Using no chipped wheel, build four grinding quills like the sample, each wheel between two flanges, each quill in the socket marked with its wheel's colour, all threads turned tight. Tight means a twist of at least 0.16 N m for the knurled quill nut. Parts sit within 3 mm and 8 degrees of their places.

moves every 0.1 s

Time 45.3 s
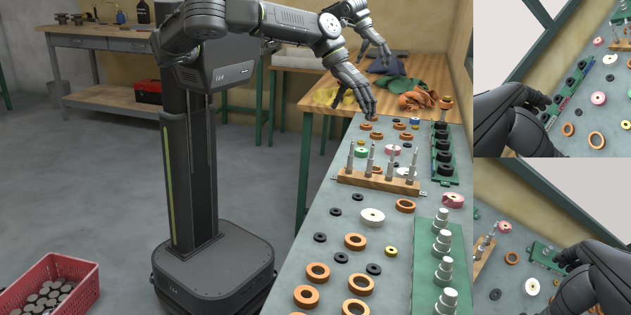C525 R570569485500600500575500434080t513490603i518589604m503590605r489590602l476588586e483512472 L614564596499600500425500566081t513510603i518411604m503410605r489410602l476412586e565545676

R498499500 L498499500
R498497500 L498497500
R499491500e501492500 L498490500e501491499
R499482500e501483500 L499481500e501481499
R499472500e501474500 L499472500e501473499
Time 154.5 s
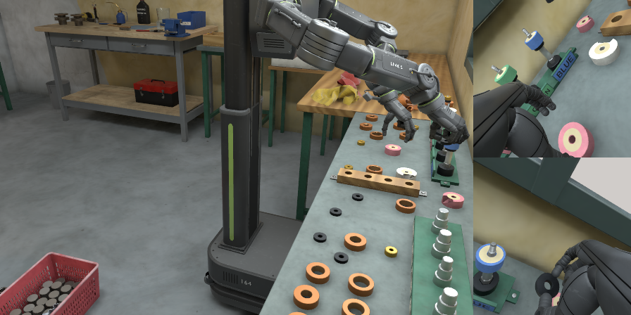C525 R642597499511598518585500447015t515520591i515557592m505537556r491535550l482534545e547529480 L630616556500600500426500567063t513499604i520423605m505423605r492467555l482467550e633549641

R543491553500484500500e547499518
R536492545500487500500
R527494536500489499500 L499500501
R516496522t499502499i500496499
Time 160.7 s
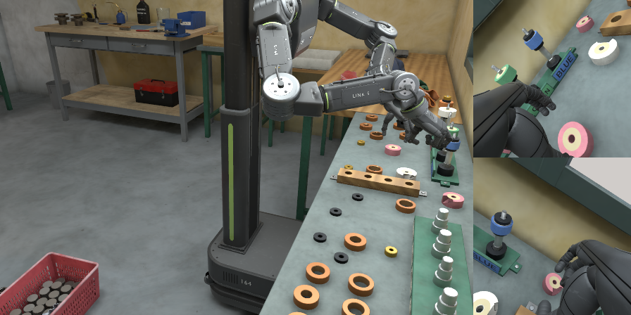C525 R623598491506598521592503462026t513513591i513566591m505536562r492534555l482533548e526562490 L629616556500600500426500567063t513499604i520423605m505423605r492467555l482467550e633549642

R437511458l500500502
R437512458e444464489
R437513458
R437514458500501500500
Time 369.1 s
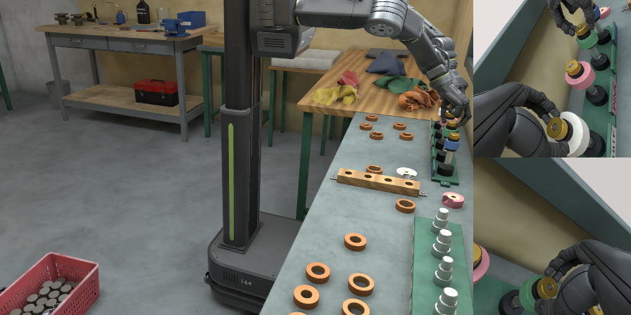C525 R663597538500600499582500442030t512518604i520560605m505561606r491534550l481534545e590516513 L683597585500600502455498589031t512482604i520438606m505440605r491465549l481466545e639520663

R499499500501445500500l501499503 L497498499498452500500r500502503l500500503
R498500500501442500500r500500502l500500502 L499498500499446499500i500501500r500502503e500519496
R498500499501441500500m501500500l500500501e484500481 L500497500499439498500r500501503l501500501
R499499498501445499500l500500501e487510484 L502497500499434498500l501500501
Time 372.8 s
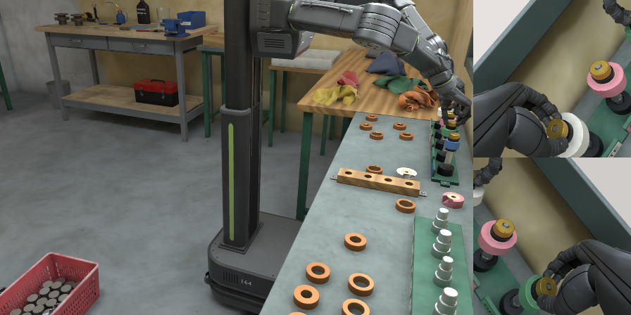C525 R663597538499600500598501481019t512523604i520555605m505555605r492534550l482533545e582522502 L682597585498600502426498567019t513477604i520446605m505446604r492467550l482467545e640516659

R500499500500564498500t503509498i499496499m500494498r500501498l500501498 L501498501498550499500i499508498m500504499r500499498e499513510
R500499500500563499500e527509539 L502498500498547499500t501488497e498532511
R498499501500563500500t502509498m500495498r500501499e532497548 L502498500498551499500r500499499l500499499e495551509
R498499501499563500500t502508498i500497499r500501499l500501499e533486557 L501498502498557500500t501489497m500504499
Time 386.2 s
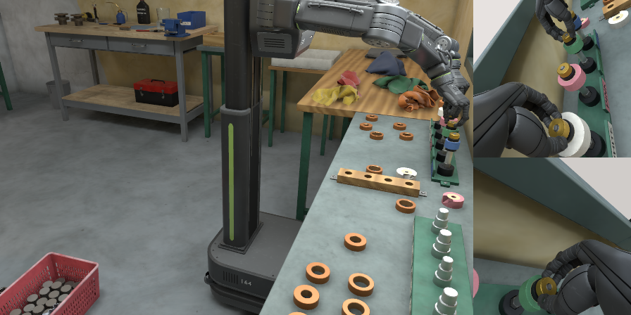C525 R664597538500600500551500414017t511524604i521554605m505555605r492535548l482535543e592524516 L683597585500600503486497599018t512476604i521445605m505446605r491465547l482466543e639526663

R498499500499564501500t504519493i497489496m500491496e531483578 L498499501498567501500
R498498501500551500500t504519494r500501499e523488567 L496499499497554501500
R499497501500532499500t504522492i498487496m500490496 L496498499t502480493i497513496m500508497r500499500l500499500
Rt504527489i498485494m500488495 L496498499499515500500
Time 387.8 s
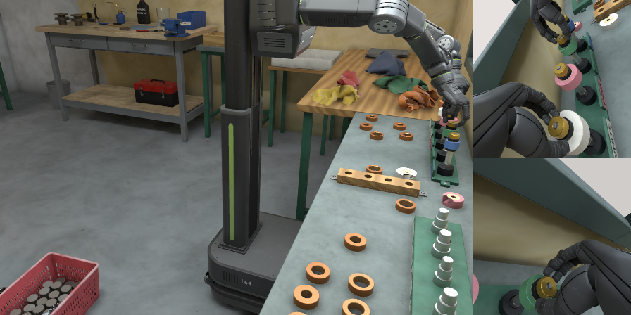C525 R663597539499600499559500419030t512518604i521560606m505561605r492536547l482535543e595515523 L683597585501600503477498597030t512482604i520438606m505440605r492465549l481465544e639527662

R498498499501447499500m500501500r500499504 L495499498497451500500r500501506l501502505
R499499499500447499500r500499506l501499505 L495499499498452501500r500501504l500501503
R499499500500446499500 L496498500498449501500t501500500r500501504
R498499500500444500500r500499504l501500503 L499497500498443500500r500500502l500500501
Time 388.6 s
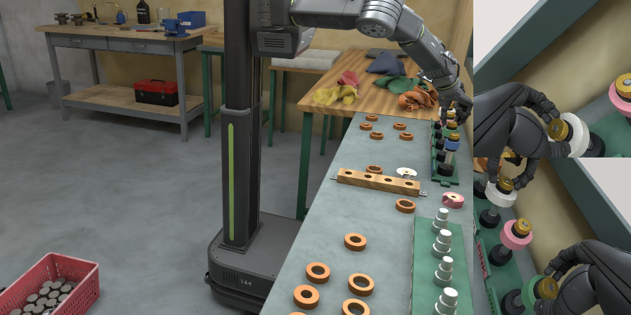C525 R663597539498600499597502526031t512517604i520561606m505561605r492534555l482533550e583515504 L683597585499600500402499521032t513483604i520438606m505438605r492466556l482466549e640523658

R501498498501453498500e486548488 L499499501500488499500
R500499498501452499500 Ll501501501
R499499499501446499500 L499500501
R499500500501439499500
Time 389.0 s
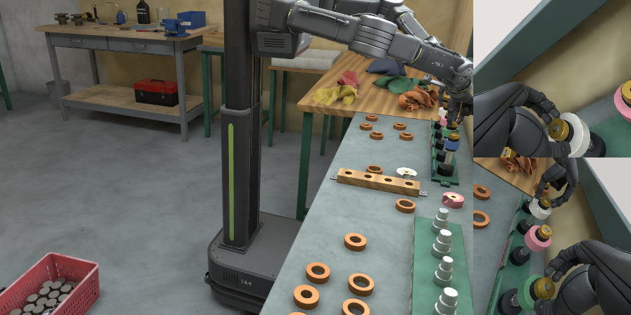C525 R664597538499600498570502571031t512517604i520561606m505561605r492534556l482533550e581528502 L682597584500600500401500514032t513483604i520438606m505438605r492466556l482467550e640524656

R498500502502444499500
R497499503502461499500
R497499503
hold
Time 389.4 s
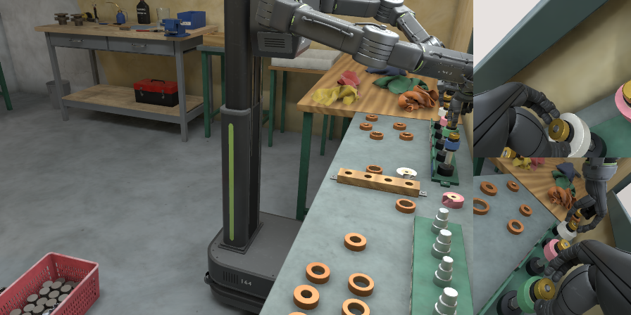C525 R664597538500600500536500593031t512517604i520561606m505561605r492534556l482533550e586535510 L683597585500600500401500514032t513483604i520438606m505438605r492466556l482467550e640524656

hold
hold
hold
Rt500505500i500494499m500496500 Lt500495500i500507499m500505500
R498499500500501500500 L499499500500501500500
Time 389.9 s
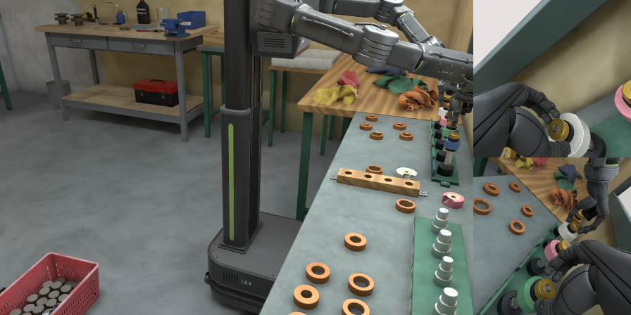C525 R664597538500600500535500594030t512518604i520560605m505561605r492534556l482533550e586536511 L683597585500600500401500514030t513482604i520440606m505439605r492466556l482467550e640524656

Ri500494500m500496500 Lt500495500i500506500
Rt500504500i500496500m500496500 Lt500496500i500504500m500505500
R498499500500501500500t500499500m500496500 L499499500500501500500t500501500i500499500
R498499500500503500500t501500500i500499500m501500500 L499499501500504500500t501487497i499506498m500505498r500500499l500500499
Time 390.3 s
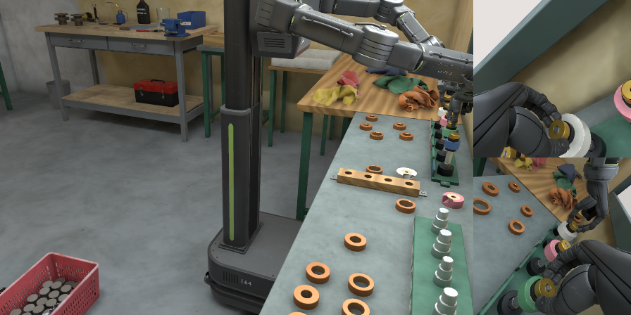C525 R664597538500600500535500594022t512521605i520555605m505556605r492534556l482533550e586536511 L683597584500600500401500515022t513479605i520444606m505445605r492466556l482467550e640524656

R499499500500515500500t501514496i499494498m500496498r500500499l500500499 L499499501500516500500t502474490i498512495m500510495r500500497l500500498
R499499500500530500500t503528490i498488496m500490496r500500497l500500498e484491477 L498499501500530500500t504464483i498518494m499514493
R498499500500544499500t504535484i497483493m499485493 L498499500500544500500t504467484i498518494l501500498
R498499501500553499500i497483493m499485493l501500498 L498499501500553500500t502474489i498516495m500512495r500500498l501499498e499488516
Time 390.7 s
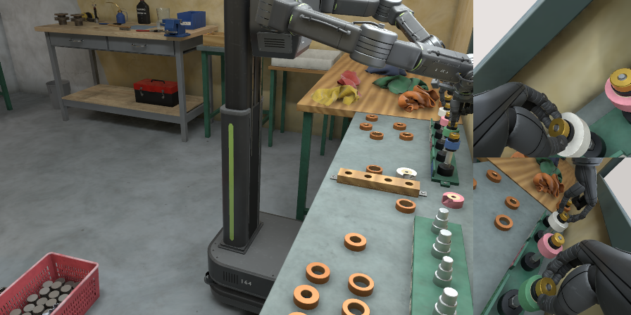C525 R664597538499600499558502582018t512524604i520554605m505555605r492534553l482533548e582533505 L683597585499600501408499540017t513475604i521444605m504446604r492466553l482467548e639523661

R497499502501555499500i497481493m499483493r500500498l501501498 L498499500499555500500t502477491r500500498
R497499502502553499500t506532485r500500498 L499499501499553500500t503475490i496517494m501513495r500500498l500500498
R497499502502550499500t506530486i498483493m500484493r500500498l500500498e502479499 L501499500499550499500t503473489r500500498l500500498
R497499502502551499500t506527488i497485494m500486494r500500498l500500498e501500501 L501499500499551499500t501475490i497516494m500512495r500500498e497531503
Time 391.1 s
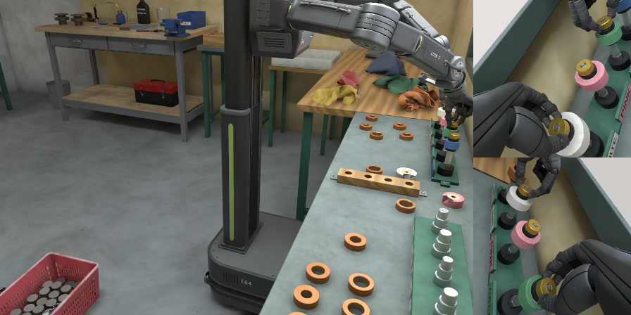C525 R663597538499600498593502537017t511524604i521553605m504555605r492534551l483534546e581522501 L682597585499600502445498584017t516475604i521444605m504446604r492466551l482467545e639520663

R498499501501555498500t505524491i497488496m500489496r500500498 L501499500499554499500t498477491i497516495m500510496r500500498l500500498
R500498500501549498500t505521492i497489496m500490496r500500498l500500498 L499498500498549500500t496478491i498515495m501508496r500499498l500499498
R501498500500534498500t505520493i498489496r500501498 L497498500497534500500t494479492m501507497
R500498500t505518494i498489497m501491497l500501498 Lt493481493i498515495m501506497
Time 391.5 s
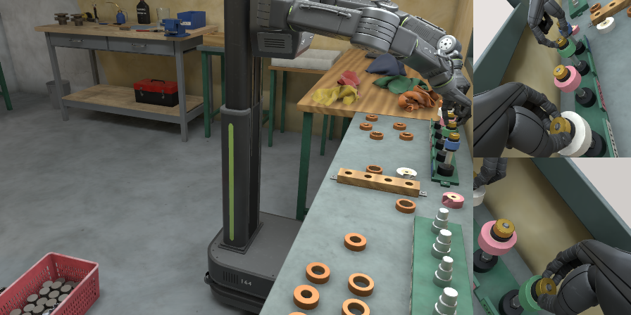C525 R663597538500600500599500487017t511524604i520553605m504555605r492534549l482534544e581525502 L683597585500600501492499600017t519475604i520443606m504448604r492466548l482466543e638531662

Ri498490497 Lt492481493r500499499l500499499
R498498500r500501499 Lt491481493
Rt505518495i498491497 Lt490481493m501505498
Rt505517495m499491496
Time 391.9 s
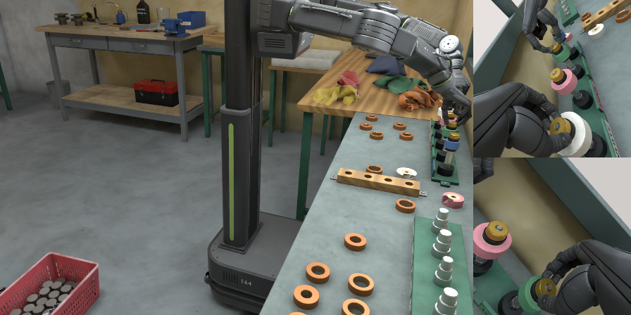C525 R664597538500600500598500481018t511523604i520553605m506555605r492535548l482535543e582525502 L683597585500600500498500600017t518475604i520443606m504448604r492465548l482465542e638532662

Rt503509498i499495499m499496499 Lt495490497i499508498m501503499
R498499500500499500500t500500499i501500500m500500501 L497499500501500500500t501500500i500500501m500501500
R498499500500490500500t500499500i500501500m501501500 L497499500500494500500t501501500i500499500m500499500
R498499500500475500500t500499500i500502500m501502500 L497499500501484500500t500501500i500498500m500498500
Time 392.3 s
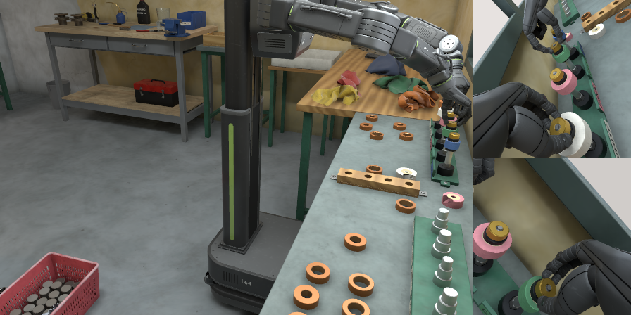C525 R663597538500600500599500483021t511522604i521554606m505556606r492535548l482535543e581525502 L683597585500600500497500600020t519477604i520442606m504447605r492465548l482465542e638532662

R498500500500461500500t501499500i499502500m500502499 L497499500501475500500t500502499i500498499m500497499
R498499500500453500500t500498500i500503500m500503500e497489496 L497499500501470500500t500502500i500497500m500497500e503478504
R499499499500451500500t501495500i500506500m500505500r500499503l500500502 L498499499500467500500t498505500i500497500m500494500r500501503l500502502
R500497498501461498500t501496500i500505500m500504500l500499502 L498499499499465500500t496505501i500498500m501494501l500502504
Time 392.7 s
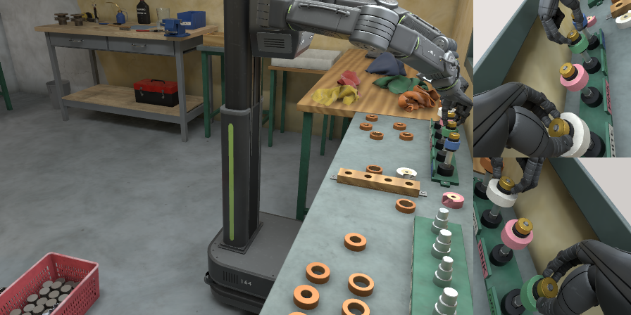C525 R663597538498600499596502528027t511520604i521558606m506560606r492535548l482535543e580523500 L683597585500600501468499595026t519479604i520439606m504443604r492465548l482465543e638526665

R501497499501475498500r500498504l500498505 L497499500499462500500t495503501m501496501
Ri499501500m499500500r500499505l500499503 L497498499499468500500r500500505l500499504
Lt497500500l501500504
Rm500499500l500500501 L499498500
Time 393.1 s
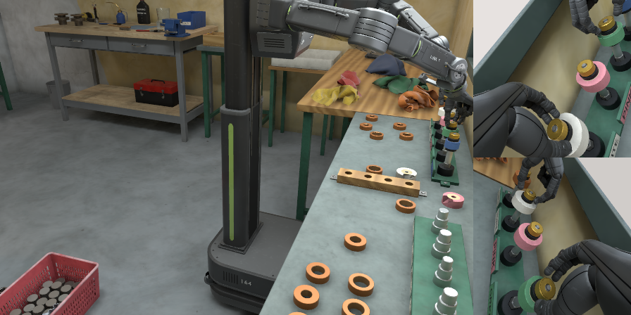C525 R663597538500600500588500548032t512517604i520561606m505562605r492533554l482533547e579525500 L682597585500600501437499578031t514482605i520439606m505439605r492466553l482466548e639520664

Rr500501502l501500503 Ll500500501
Lr500500501l500500501
hold
Ri500498500m500498500 Lt500498500i500502500m500501500l500501501
Rt501504501i500494500m500495500 Lt500494500i500506500m500505500
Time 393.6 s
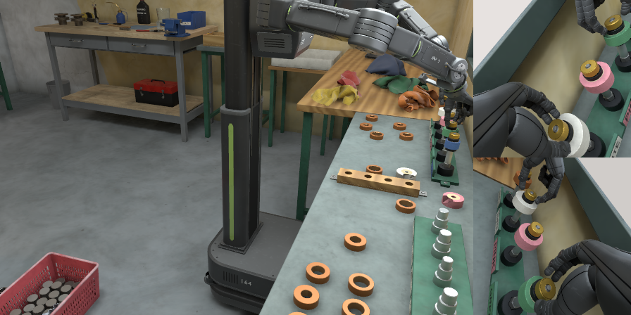C525 R663597538500600500588500548031t512517604i520561606m506561605r492534556l483533550e579525500 L683597585500600500435500576031t513482605i520439606m505439605r492466555l482467550e639519664

Rm500495500
R499499500500501500500t501505500i500494500m500494500 Lt500495500i500506500m500505500
Rt500506500i500496500m500495500 Lt500497500m500504500
Rt500504499i500498499m500498499 L498499500500501499500t501485495i499508497m500507497r500500499l501500499
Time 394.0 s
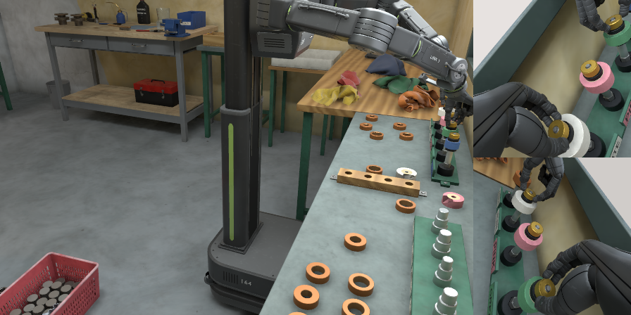C525 R663597538500600500588500548022t513521605i520555606m506556606r492534556l483533550e580525500 L683597585500600500435500576022t513478605i520444606m505444606r492466555l482467550e639519664

R499499501500501499500t501517495i499492497m499493496r499500498l500500499 Lt503472488i498513495m500512494r500500497l501500498
R498499501500507499500t503529488i498486494m499487493l500500498e503492502 L498499500500508500500t503469486i498515494m500514493
R498499501500516500500t503531486i498484494m499485493r500500497 L498499500500516500500l501500498
R498499501500527500500t504531486i498483494m500484493l500500498 L499499500500527500500t503470486i498517494m499515493r499500498l501500498
